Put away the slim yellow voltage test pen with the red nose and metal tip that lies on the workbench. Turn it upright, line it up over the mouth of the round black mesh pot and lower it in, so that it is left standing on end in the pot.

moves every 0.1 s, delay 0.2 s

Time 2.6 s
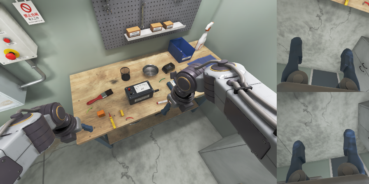C557 R535604297500600500592500538072e541530236 L443617276500600500593500538072e449535217

hold
B501498501
B504493503
B508487507
B511480511
B515473514
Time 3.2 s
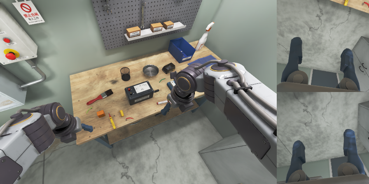C557 R535604297500600500592500538072e541530236 L443617277500600500592500538072e450535217

B519467517
B523461520
B525456523
B528452525
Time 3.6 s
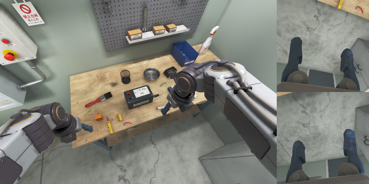C557 R535602299500600500592500538072e541528237 L443615279500600500592500538072e449534218

B530448527
B533445529
B534442531
B536440532
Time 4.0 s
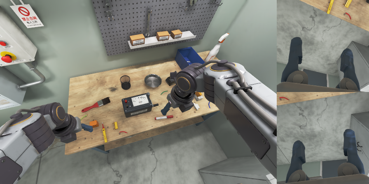C557 R536603300500600500592500539072e542530236 L444616278500600500592500539072e450535217

B536439532
B537439532
B536439532
B536440532
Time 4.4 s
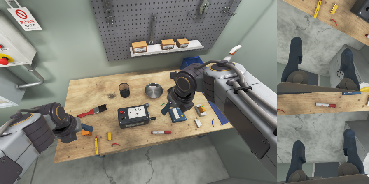C556 R537602301500600500592500540072e542528237 L445615279500600500592500540072e451534217

B535442531
B533444530
B531447528
B528451526
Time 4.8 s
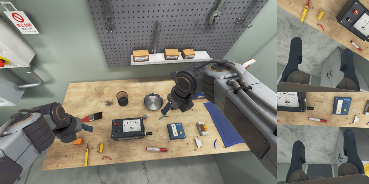C556 R530601301500600500592500539072e535527237 L438614279500600500592500539072e443533218

B526456523
B523461521
B520466518
B516471515
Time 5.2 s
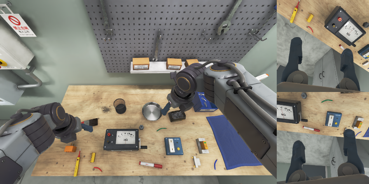C556 R536603300500600500592500540072e542529238 L444616278500600500592500540072e450534218

B513478511
B509484508
B504492505
hold
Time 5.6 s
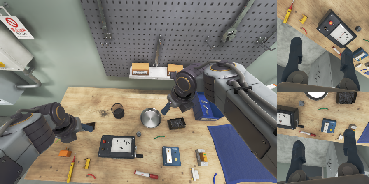C557 R535606295500600500592500539072e542532233 L444619273500600500592500539072e450538213

hold
hold
hold
hold
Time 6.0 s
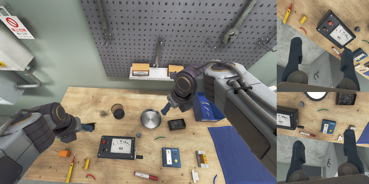C557 R534599296500600500592500538072e541525235 L442612275500600500593500538072e449531216

L495505494500500500468
L489511487
L480520476
L474527467
L470531462
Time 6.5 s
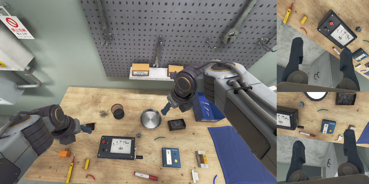C557 R535599296500600500592500538072e541525235 L442613274500600500593500538069e448531215

L469533460
L470535460501502501500
L471536461504504501500
L471537462507506502500
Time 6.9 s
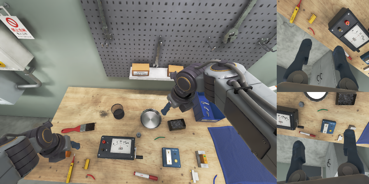C557 R535599296500600500592500538072e541525235 L431625261500600500593500538040e442530212

L471538463509508502500
L472540464510509503500
L473541465510510503500
L474543467511510503500
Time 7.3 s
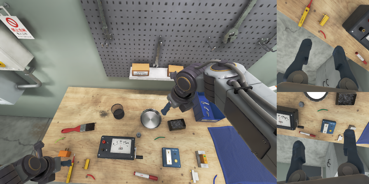C557 R535599296500600500592500538072e541525235 L420638247499600508595498531040e433533209

L475545470511511503500
L477548473511510503500
L479550478511510503500
L482552485510510503500
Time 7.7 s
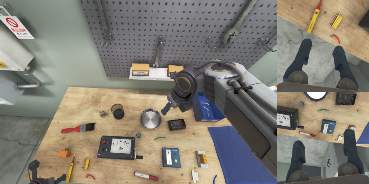C557 R535599296500600500592500538072e541525235 L410654235499598521598497519040e418542206

L486551492510509503500
L491540499507506502500
L495527502505504502500
L497514504
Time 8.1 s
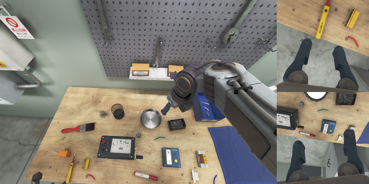C557 R535599296500600500592500538072e541525235 L404672229499594533600499506040e403560202

hold
hold
hold
hold
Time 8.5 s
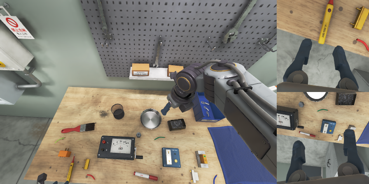C557 R535599296500600500592500538072e541525235 L402680230499593537600500502040e399568201

L501507503
L501515505
L500523508500499499500
L500526509
L500525509
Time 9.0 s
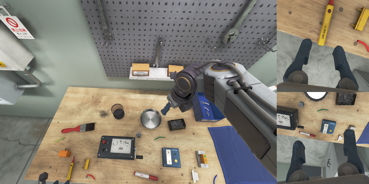C557 R535599296500600500592500538072e541525235 L403682231499593538600500502040e399571202

L500521508
L500515506
L499510504
L500505502
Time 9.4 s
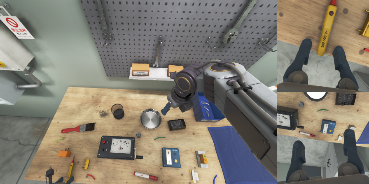C557 R535599296500600500592500538072e541525235 L403691234499593538600499503040e399580206

hold
hold
L500500500500500500460
hold
hold
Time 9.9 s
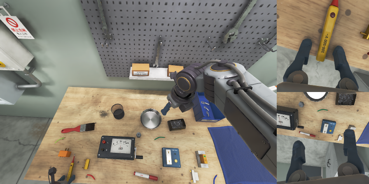C557 R535599296500600500592500538072e541525235 L402694235499593538600499503040e399582207

hold
hold
hold
hold
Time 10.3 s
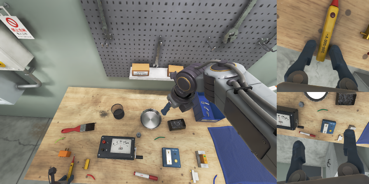C557 R535599296500600500592500538072e541525235 L402694235499593538600499503020e399582207

hold
hold
hold
hold
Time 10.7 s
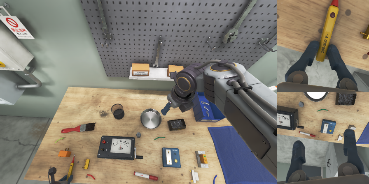C557 R535599296500600500592500538072e541525235 L402694235499593538600499503015e399582207

hold
L500493500
L501485501e499485494
L503470504499498498500e500471490
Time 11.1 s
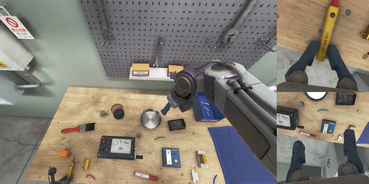C557 R535599296500600500592500538072e541525235 L402694235499593538600499503014e399582207

L506459508499495495500e503461489
L508457512499491491500
L509461514498487487500
L511467515498485484500
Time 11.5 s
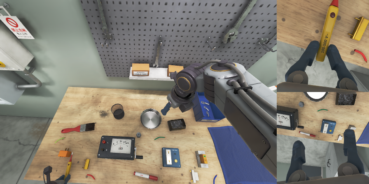C557 R535599296500600500592500538072e541525235 L404682237501593537600496507014e399574204

L512471516497484483500
L513473518498484483500
L513475519498484484500
L514476520498484484500
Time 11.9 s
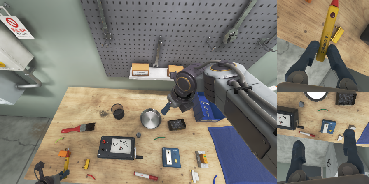C557 R535599296500600500592500538072e541525235 L408670242512593535594478526014e401563201

L515477521498484483500
L516478523498484483500
L516479523498484483500
L516480524498484484500
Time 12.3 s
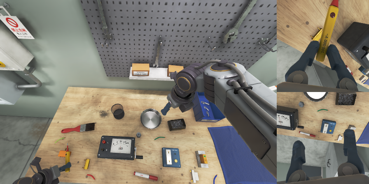C557 R535599296500600500592500538072e541525235 L413662249523590536581461545014e403559199

L516481524498484484500
L517482525498484484500
L518483526498484483500
L518484526498484483500
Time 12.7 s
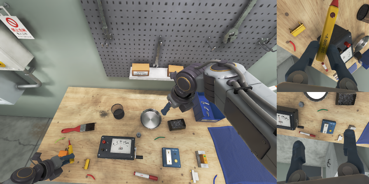C557 R534599296500600500592500538072e541525235 L419654258534585540560448561014e403558199

L517484526498484484500
L518485527498484484500
L518486527498484484500
L518487527498484484500
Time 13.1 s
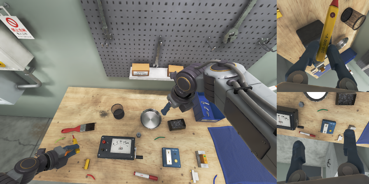C557 R535599296500600500592500538072e541525235 L425648267542579545535440572014e402560200

L517487527498483484500
L518488528499483483500
L518489528499484483500
L518490528498484484500
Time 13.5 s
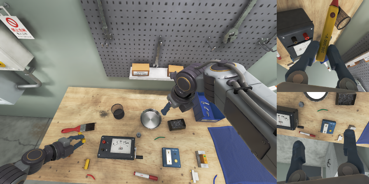C557 R534599296500600500592500538072e541525235 L432644277547572551507439579014e402563202

L518490528498484484500
L518491529498484484500
L518492529498484484500
L518492529498484484500
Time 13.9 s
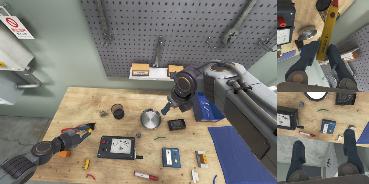C557 R535599296500600500592500538072e541525235 L439640288550563559479442579014e402567207

L517493528499483484500
L518493528499483484500
L518494529498483484500
L518495529498484484500
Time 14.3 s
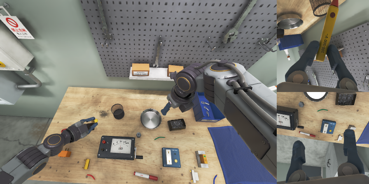C557 R534599296500600500592500538072e541525235 L445637298549555568452452573014e403571212

L517496529498484484500
L517497529498483484500
L518497529498483484500
L518498529498483484500
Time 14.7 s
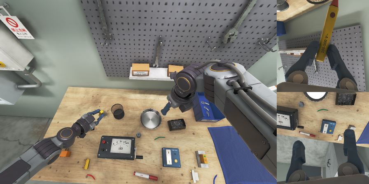C557 R534599296500600500592500538072e541525235 L452635309545547576430466563014e406575219

L518499529499484484500
L518500529499483484500
L517501528498484485500
L516502525498487488500
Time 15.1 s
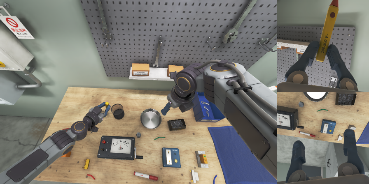C557 R534599296500600500592500538072e541525235 L458635320538541583413484547014e412580227

L513503520499490491500
L508502512500494495500
L503501506500497498500
hold
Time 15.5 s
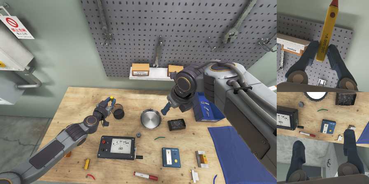C557 R535599296500600500592500538072e541525235 L464635328530538588406499533014e418585233

hold
hold
L500510499
L500521500
L500534501499500501500
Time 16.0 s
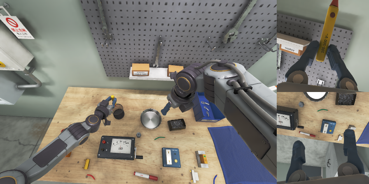C557 R535599296500600500592500538072e541525235 L464635329529537588405500532014e420586234

L501541504497500501500
L503544508494500502500
L504543512492500503500
L505538513492500503500
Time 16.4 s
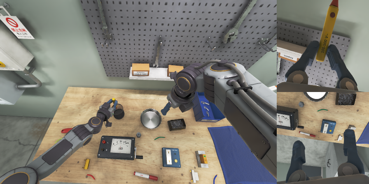C557 R535599296500600500592500538072e541525235 L464646330529539587405500532014e422593236

L504533512492500503500
L503527510
L502521507497499501500
L502515504
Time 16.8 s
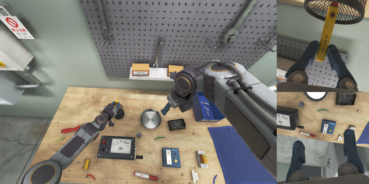C557 R535599296500600500592500538072e541525235 L466660334528548583405500532014e432601240

L501509502
hold
hold
hold
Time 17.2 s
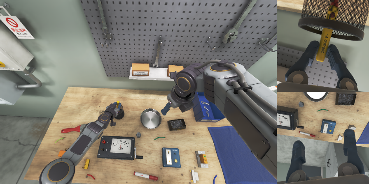C557 R534599296500600500592500538072e541525235 L466666336527550582405500532014e437605241

L500504500499500500526
hold
hold
hold
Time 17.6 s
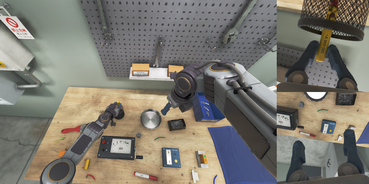C557 R535599296500600500592500538072e541525235 L466666336527550582405500532017e438606241

hold
hold
L500498499500500500532
L497493493
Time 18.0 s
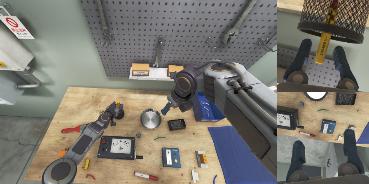C557 R535599296500600500592500538072e541525235 L466667336527551582405500532041e438606241

L495485485
L492473476
L490463470
L490455468
